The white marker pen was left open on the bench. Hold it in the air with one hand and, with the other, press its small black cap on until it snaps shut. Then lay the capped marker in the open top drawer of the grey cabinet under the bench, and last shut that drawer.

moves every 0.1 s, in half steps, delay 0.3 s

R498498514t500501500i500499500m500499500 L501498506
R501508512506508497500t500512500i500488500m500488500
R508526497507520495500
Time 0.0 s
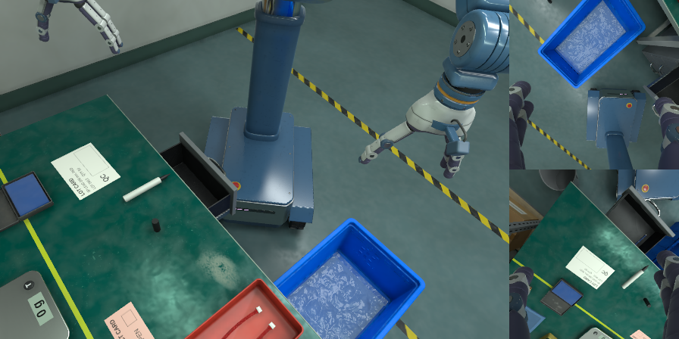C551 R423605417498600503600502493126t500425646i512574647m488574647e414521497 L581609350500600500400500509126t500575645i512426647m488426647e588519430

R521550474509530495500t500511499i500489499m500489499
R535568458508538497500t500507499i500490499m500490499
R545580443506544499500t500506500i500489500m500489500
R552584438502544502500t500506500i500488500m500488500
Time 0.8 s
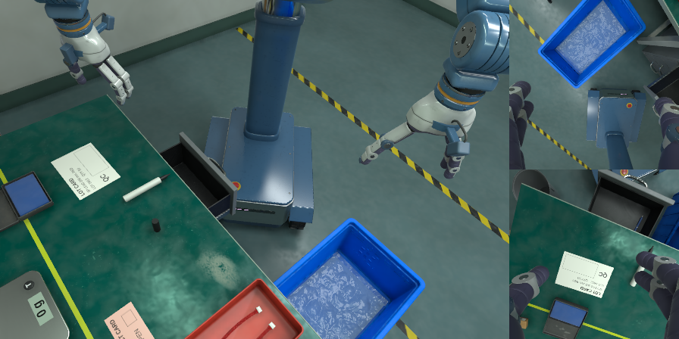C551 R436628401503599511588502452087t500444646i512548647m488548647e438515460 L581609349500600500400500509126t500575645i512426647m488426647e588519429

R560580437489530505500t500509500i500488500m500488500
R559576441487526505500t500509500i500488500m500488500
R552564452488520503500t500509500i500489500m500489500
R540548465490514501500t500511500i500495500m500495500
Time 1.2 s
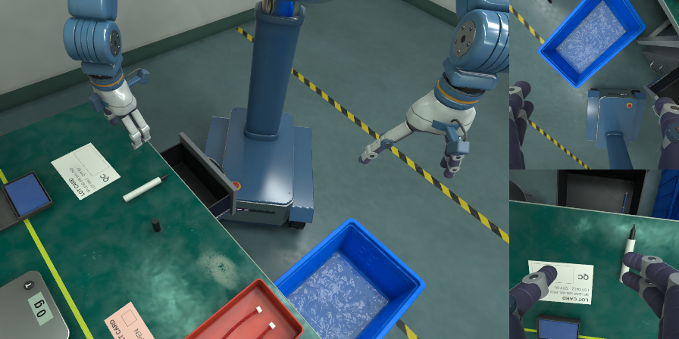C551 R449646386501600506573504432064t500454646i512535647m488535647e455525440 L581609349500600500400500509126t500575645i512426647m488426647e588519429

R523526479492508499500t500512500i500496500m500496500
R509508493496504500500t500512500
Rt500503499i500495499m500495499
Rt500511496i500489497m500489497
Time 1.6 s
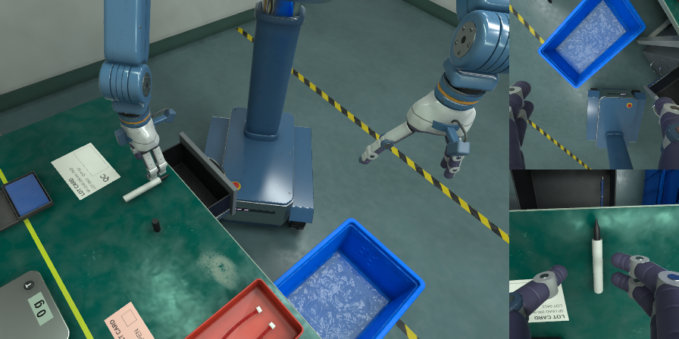C551 R457657377500600500565500424043t500466646i512526647m488526647e465535433 L581609349500600500400500509126t500575645i512426647m488426647e588519429

Rt500505499i500497499m500497499
Rt500511498i500495499m500495499
Rt500498502i500506502m500506502
R497496508t500497502
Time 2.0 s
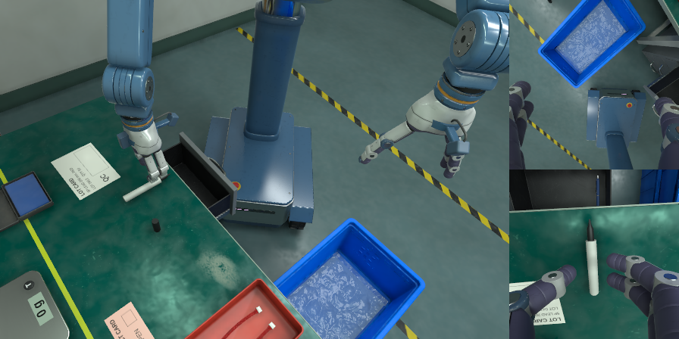C551 R458657377500600500565500424024t500476643i512518645m488518645e465535433 L581609349500600500400500509126t500575645i512426647m488426647e588519429

hold
R497496506
hold
hold
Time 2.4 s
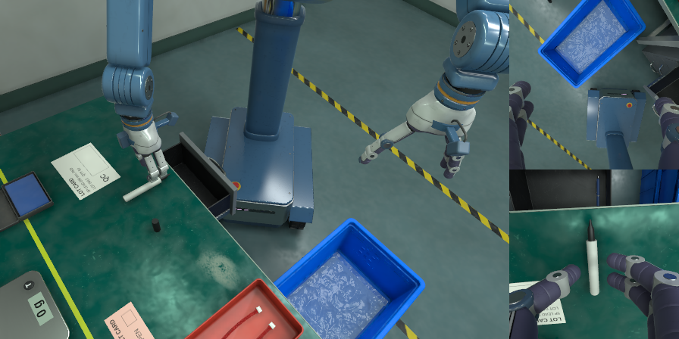C551 R457657377500600500565500424030t500476645i512523647m488523647e464534433 L581609349500600500400500509126t500575645i512426647m488426647e588519429

R500514504t500501500i500499500m500499500
R500532504
R499548506
R498552504
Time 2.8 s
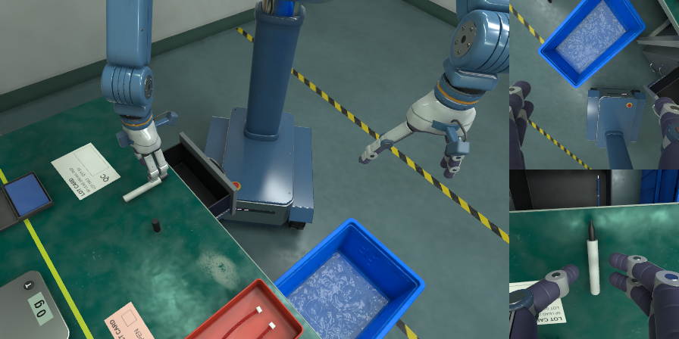C551 R457658377500600500565500424031t500475646i512523647m488523647e464535432 L581609349500600500400500509126t500575645i512426647m488426647e588519429

R500546504
R500534504
R499518506
hold
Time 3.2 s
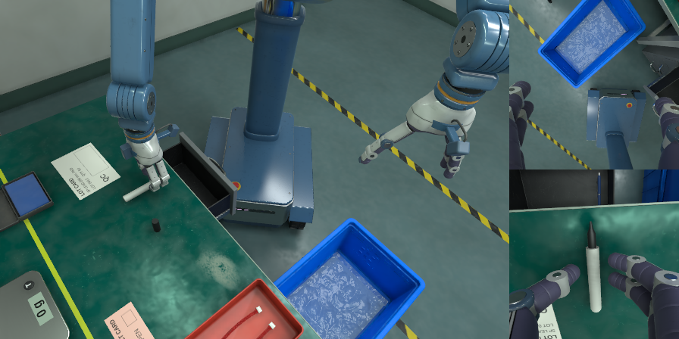C551 R457668377500600500564500424030t500476646i512523647m488523647e465544430 L581609349500600500400500509126t500575645i512426647m488426647e588519429

hold
R500496504t500505500i500495500m500495500
hold
Rt500505500i500495500m500495500
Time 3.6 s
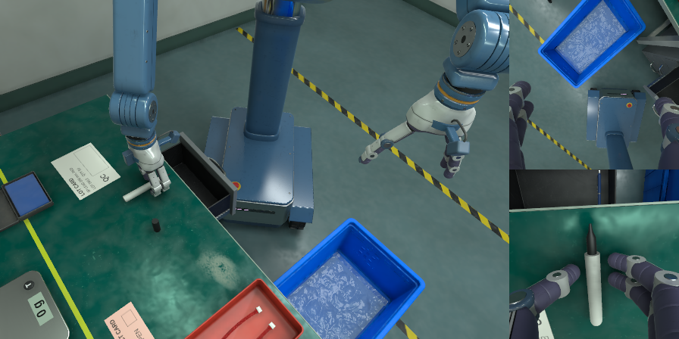C551 R457671377500600500565500424030t500476646i512523647m488523647e465546429 L581609349500600500400500509126t500575645i512426647m488426647e588519429

Rt500505500i500495500m500495500
Rt500505500i500495500m500495500
Rt500505500i500495500m500495500
Rt500505500i500495500m500495500
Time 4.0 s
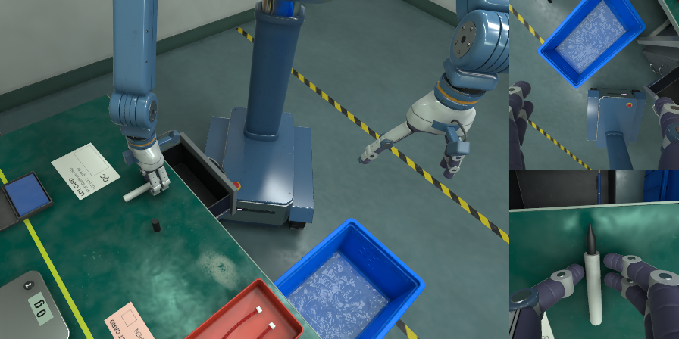C551 R457671377500600500565500424018t500482646i512517647m488517647e465546429 L581609349500600500400500509126t500575645i512426647m488426647e588519429

Rt500501500i500499500m500499500
Rt500508497i500494498m500494498
Rt500515493i500489495m500489495
Rt500520490i500485493m500485493
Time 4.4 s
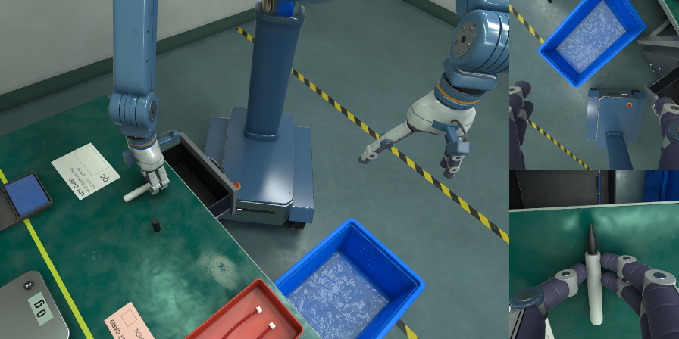C551 R457671377500600500565500424012t500485646i512514647m488514647e465546429 L581609349500600500400500509126t500575645i512426647m488426647e588519429

hold
Rt500519491i500485494m500485494
hold
hold
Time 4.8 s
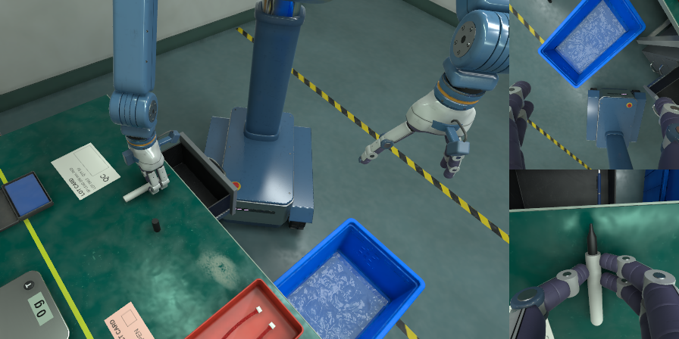C551 R457671377500600500565500424009t500487645i512513646m488513646e465546429 L581609349500600500400500509126t500575645i512426647m488426647e588519429

R500472504498504500500 L489504507501492508500t500488500i500512500m500512500
R502450500498512496500 L477512509504484519500
R509444491494538483500 L467518510507474527500t500489500i500511500m500511500
R518452482489566471500 L458524511512466534500t500493499i500510499m500510499
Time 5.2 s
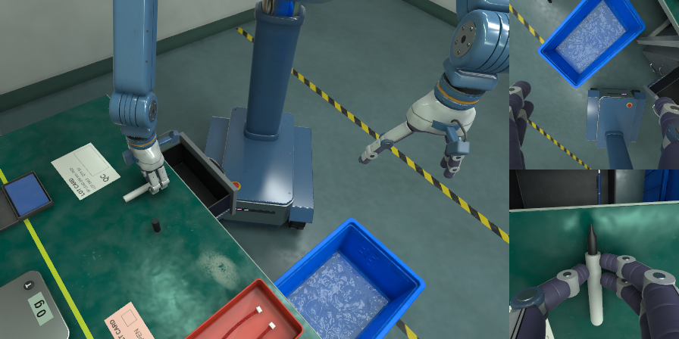C551 R457669377500600499564499423009t500487645i512513647m488513647e465544429 L580609349498600501400498506126t500573646i512428647m488428647e588520429

R521460476491586461500 L446530512517458542500t500494500i500511500m500511500
R521470476495590455500 L438532513521454547500t500494500i500511500m500511500
R521474476498590453500 L436534513523454547500t500493500i500512500m500512500
R521476476502590452500 L436536513527454545500t500493500i500512500m500512500
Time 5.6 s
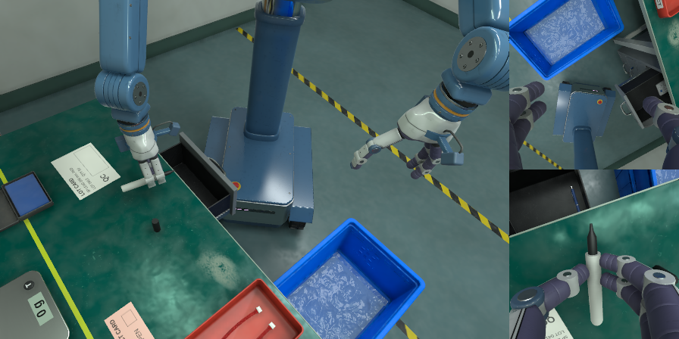C551 R461659373517598490525486404009t500487645i512513647m488513647e459537433 L571615351473596506405475481099t500560646i512444647m488444647e591524426

R520478480506590448500 L436536515533452546500t500492500i500512500m500512500
R520480482508586447500 L436534515535454546500t500492500i500512500m500512500
R522482481513586445500 L436534515537454545500t500491500i500512500m500512500
R522484483515582443500 L438534515539456543500t500491500i500511500m500511500
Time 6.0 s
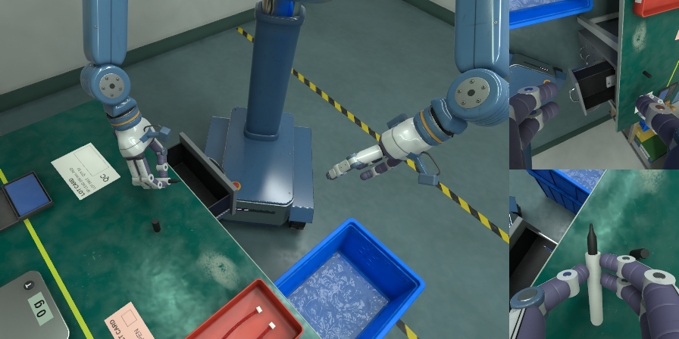C551 R466654367538589473457491410009t500487645i512513647m488513647e453537436 L556622352442581509429455446077t500552646i512458647m488458647e594533422

R522486484515582441500 L438536517541458543500t500491500i500505500m500505500
R520486484515580439500 L436534516543460543500t500489500i500504500m500504500
R520486482516578435500 L435534518543462543500t500488500
R522486483514578433500 L433536518545462544500t500497499i500504499m500504499
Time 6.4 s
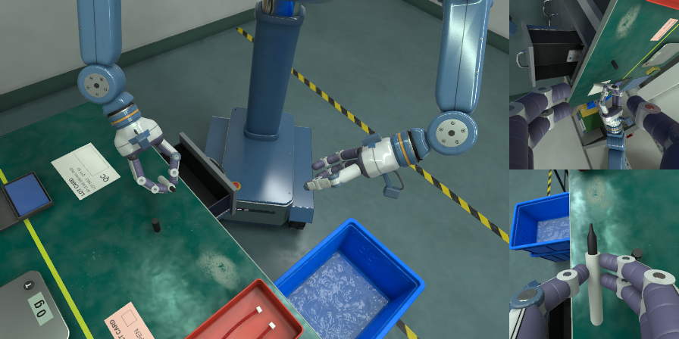C551 R471651362549574455416526452009t500487645i512513647m488513647e450538436 L542629354418556506466459415055t500541646i512470647m488470647e593544418

R524486485512576433500 L433536520545464544500t500489497i500511497m500511497
R526484485510574433500 L435534520545466544500t500496499i500503499m500503499
R530482487504570432500 L435534522545466544500t500489498i500506499m500506499
R531482492499566437500 L431534522545466544500t500501502i500495502m500495502
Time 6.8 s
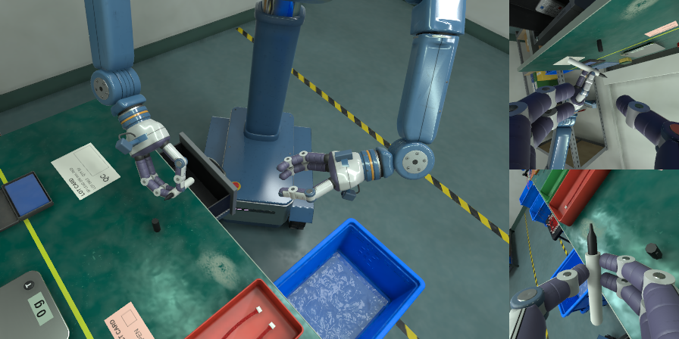C551 R476648357549556433427568505009t500487645i512513647m488513647e451540435 L528636356404528495501485401041t500532645i512474646m488474646e588557416

R527484497496554451500 L429532522543468543500t500502501
R522486503494540465500 L429528518535472540500i500495501m500495501
R511492505494522481500 L435516508521482527500
R504496502497508494500 L442500497
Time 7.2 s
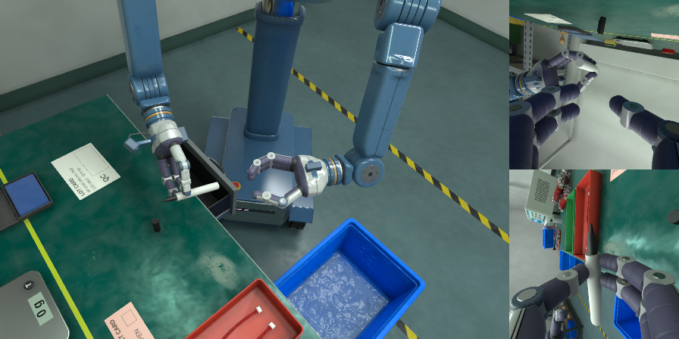C551 R481644354534539414472591530009t500487645i512513647m488513647e463543430 L514643358403502477523522405035t500527645i512475646m488475646e579571417

L451492492502498502500
L459492493
L466490496
L470490498
